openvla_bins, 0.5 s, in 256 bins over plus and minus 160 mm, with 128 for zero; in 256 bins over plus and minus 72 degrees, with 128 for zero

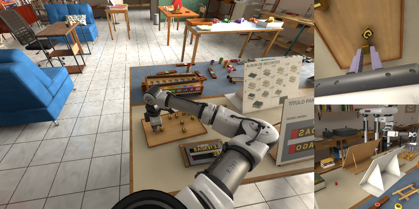R -16 124 704, 0 72 69, 26 67 -70, 19. Base. Head -8 43. Camera 608, 0 -73 -69

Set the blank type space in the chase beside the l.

128 122 122 128 133 132 56 128 128 128 128 128
